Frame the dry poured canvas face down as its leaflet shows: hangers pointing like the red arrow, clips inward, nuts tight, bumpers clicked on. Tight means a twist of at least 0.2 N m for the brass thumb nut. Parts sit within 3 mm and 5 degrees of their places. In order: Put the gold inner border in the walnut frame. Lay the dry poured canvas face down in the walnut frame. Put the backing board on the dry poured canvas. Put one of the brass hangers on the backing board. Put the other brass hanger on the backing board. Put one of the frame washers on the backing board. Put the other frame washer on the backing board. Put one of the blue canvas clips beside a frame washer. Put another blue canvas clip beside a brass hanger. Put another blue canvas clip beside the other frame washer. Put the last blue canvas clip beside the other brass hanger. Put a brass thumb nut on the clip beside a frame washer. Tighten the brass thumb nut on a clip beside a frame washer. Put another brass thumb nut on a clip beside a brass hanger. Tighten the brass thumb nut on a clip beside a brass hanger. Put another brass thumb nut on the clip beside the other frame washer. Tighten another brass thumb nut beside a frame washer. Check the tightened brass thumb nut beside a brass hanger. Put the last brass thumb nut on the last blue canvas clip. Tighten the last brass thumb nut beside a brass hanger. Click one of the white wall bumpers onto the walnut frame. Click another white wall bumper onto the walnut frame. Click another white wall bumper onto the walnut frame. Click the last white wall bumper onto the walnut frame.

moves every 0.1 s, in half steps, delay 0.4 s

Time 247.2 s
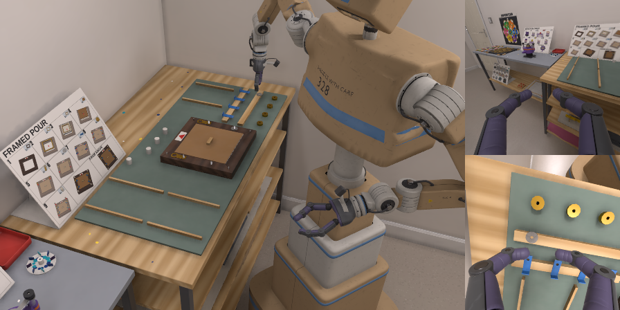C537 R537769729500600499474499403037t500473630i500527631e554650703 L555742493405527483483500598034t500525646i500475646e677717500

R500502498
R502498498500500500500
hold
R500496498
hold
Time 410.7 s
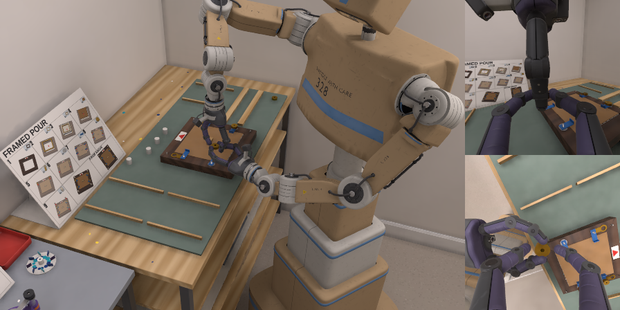C537 R493735575500600500429500571033t500475646i500525646e495640623 L494736574429491570570501571019t500517646i500482647e593719503

Rt500514495i500481493
hold
hold
Rt500515494i500478491 Lt500493498i500510497
Ri500477490 L504496499t500499500i500501500
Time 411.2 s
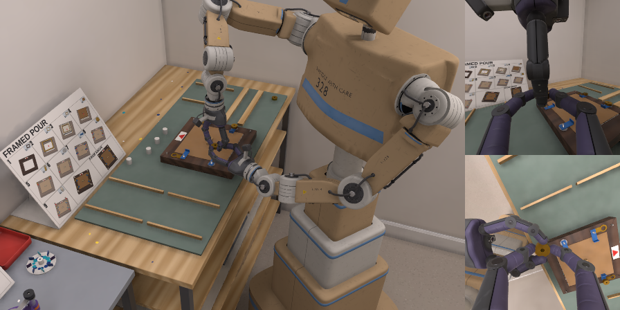C537 R493735575500600500429500571018t500482645i500518646e495640623 L494736574429491570570501571019t500517646i500482647e593719503

Rt500516494 Lt500502500i500498500
Lt500504500i500496500
Lt500510499i500490499
Lt500511500i500490500
Lt500507500i500493500
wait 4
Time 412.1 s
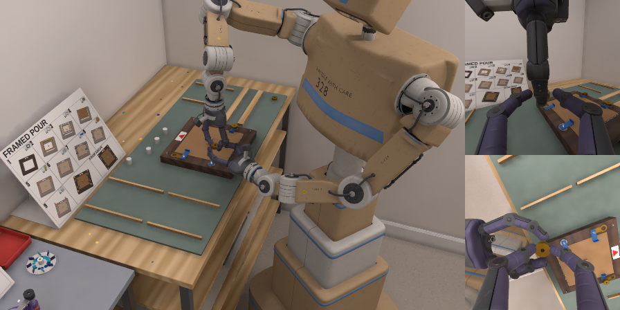C537 R493735575500600500429500571018t500483645i500517645e495640623 L494736574429491570570501571040t500529646i500472647e593720503

hold
L514498487
L536500466
L561504440
L580506420
R502502510 L590508404500492498500e595516417
R499514527 L589506398498478492500e618512427
R498528547500494500500 L585504399498466488500e628508449
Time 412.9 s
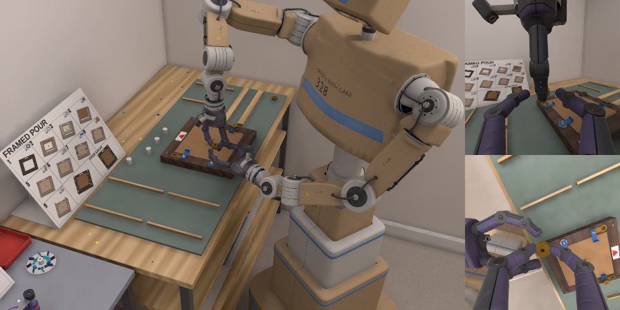C537 R493735575500600500429500571018t500483645i500517645e495640623 L497737571429492570570501571042t500530646i500471647e597721499

R495538566500484500500 L583502395497458486500e632502467
R493546577500476500500 L578502394497452484500e627492480
R492550579500472500500 L578504392496450482500e618486490
R492556571500470502500e497546556 L576504394497452484500e606480499
R494566560500470502500e498560549 L578506394495450485500e597476507
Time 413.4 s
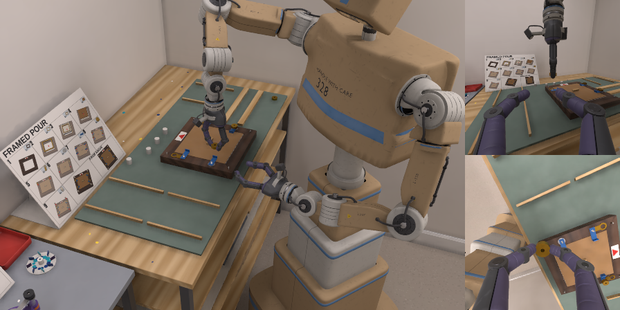C537 R493739580500600500428500569018t500483645i500517645e494642627 L519739546419498559559499581042t500530646i500471647e625726480

R495566546500474500500e499558537 L578506392494450483500
R500558529500478500500e499546516 L578506392494448483500
R500542512500486502500 L568504404495454485500
R501526504500494502500 L552504426498464488500
R500512502 L533502452498476492500
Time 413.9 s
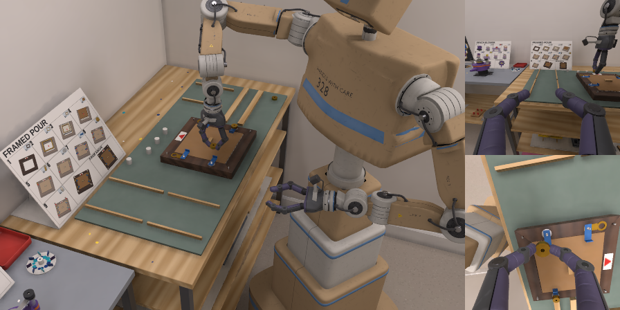C537 R491754599500600500413500549018t500483645i500517645e493652643 L539741516403514520519497598043t500530646i500471647e656721477

R502506502 L516500476
R502502502 L505500495
hold
hold
hold
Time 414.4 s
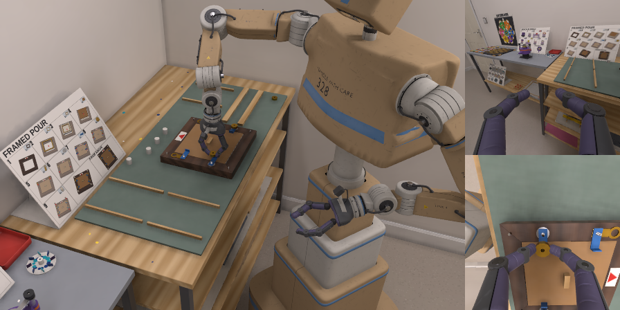C537 R490765603500600501408500539018t500483645i500517645e493660644 L554742493405527485484500599043t500530646i500471647e671715480

R502498498
R501498494
R498500490
R498500488
R498500490
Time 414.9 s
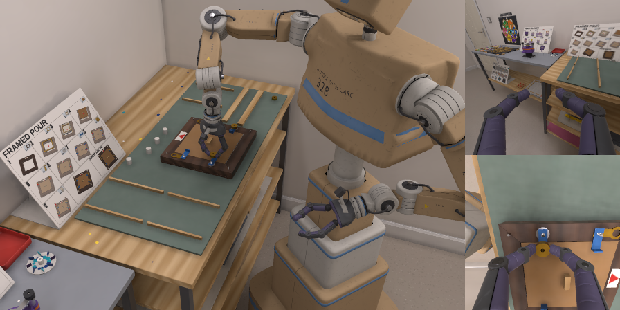C537 R490766603500600500408500539018t500483645i500517645e493661644 L554743493405527484483500599043t500530646i500471647e671715480

R498500490
R498500490
R498500492
R499502496
R502502500
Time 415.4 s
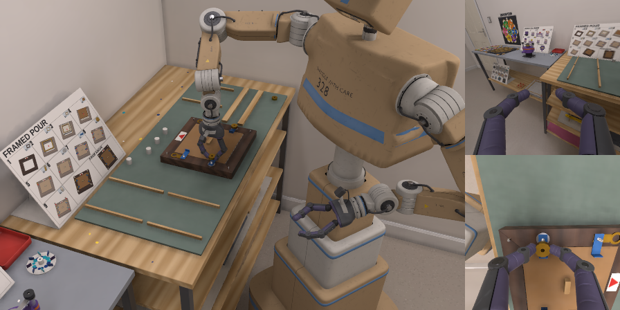C537 R489766600500600501408500539018t500483645i500517645e492661642 L554743493405527484483500599043t500530646i500471647e671715480

R502502502
hold
R502500502
R502502500
R502504500
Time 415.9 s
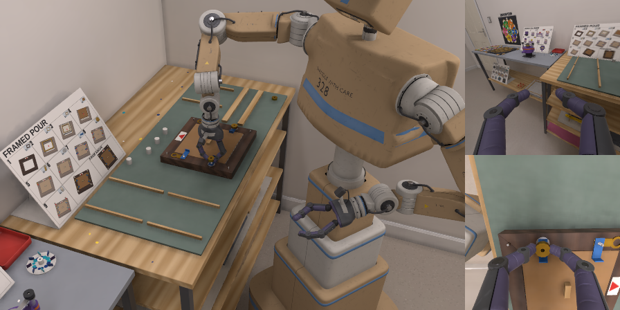C537 R489767599500600501408500539018t500483645i500517645e492662640 L554743493405527484483500599043t500530646i500471647e671715480

R500504500
R502502502
hold
hold
R502498500500516500500
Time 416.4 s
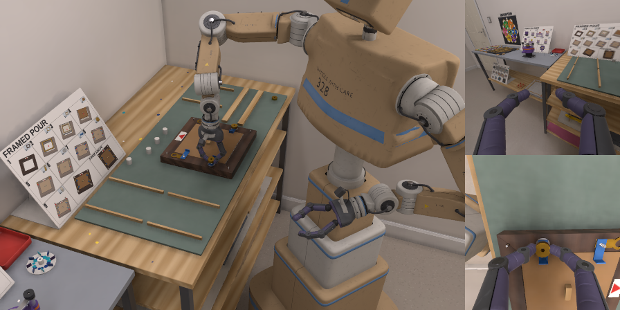C537 R489769599500600501408500539018t500483645i500517645e492663640 L554743493405527484483500599043t500530646i500471647e671715480

R502498500500538500500
R502496500498572500500
R502496500498600500500
R502496500500614500500
R500498502500618500500
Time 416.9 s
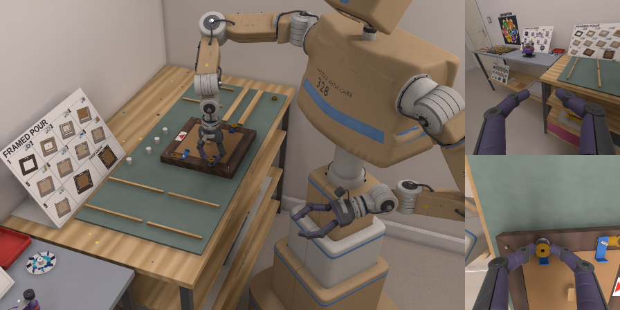C537 R489769599500600501412500547018t500483645i500518645e492663640 L554743493405527484483500599043t500530646i500471647e671715480

R502498502500618502500
R502498502500616502500e502512502
R502498502500618500500
R502498502500618500500
R502498502500620500500
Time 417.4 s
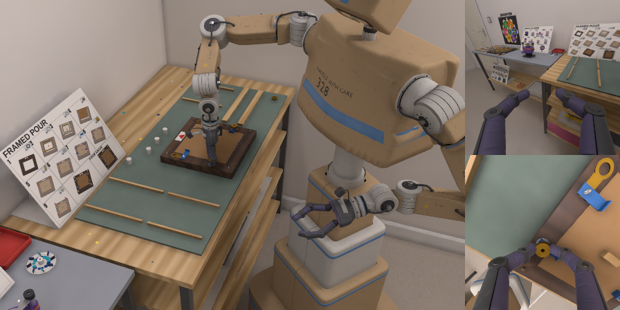C537 R489769599500600500497500600018t500483645i500518646e493668643 L554743493405527484483500599043t500530646i500471647e671715480

R502496502500616502500
R502496502500616502500e501506504
R504496499498618500500
R504496499498616500500
R504496499500616500500
